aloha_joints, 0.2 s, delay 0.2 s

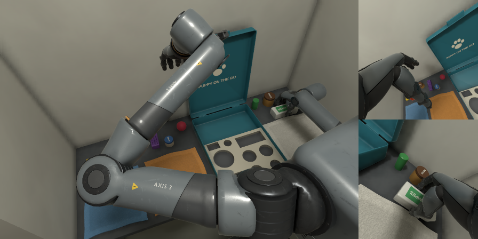R joints -5 13 3 98 10 -57 6, 516 -372 34, 0 0 -100, 99 -14 0, 48, tips 17 13 123, 26 77 125, 6 77 125, -15 77 121. L joints 61 70 -33 131 68 -96 67, 525 159 481, 0 0 -100, -100 0 0, 96, tips 17 13 122, 29 -106 123, 6 -107 125, -18 -107 121. Torso joints 752. Base. Camera 6 382 930, 61 -23 -76, -44 -89 -9
[1.060, 1.228, -0.581, 2.291, 1.191, -1.680, 1.163, 1.00, 0.017, 0.013, 0.122, 0.029, -0.106, 0.123, 0.006, -0.107, 0.125, -0.018, -0.107, 0.121, -0.087, 0.229, 0.055, 1.708, 0.170, -0.994, 0.111, 0.50, 0.017, 0.013, 0.123, 0.026, 0.077, 0.125, 0.006, 0.077, 0.125, -0.015, 0.077, 0.121, 0.752, 0.000, 0.000, 0.000]

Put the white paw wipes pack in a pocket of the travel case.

[1.059, 1.230, -0.580, 2.292, 1.192, -1.680, 1.163, 1.00, 0.017, 0.013, 0.122, 0.029, -0.106, 0.123, 0.006, -0.107, 0.125, -0.018, -0.107, 0.121, -0.092, 0.236, 0.059, 1.777, 0.174, -1.058, 0.120, 0.34, 0.017, 0.023, 0.122, 0.026, 0.072, 0.124, 0.006, 0.074, 0.124, -0.015, 0.076, 0.121, 0.752, 0.000, 0.000, 0.000]
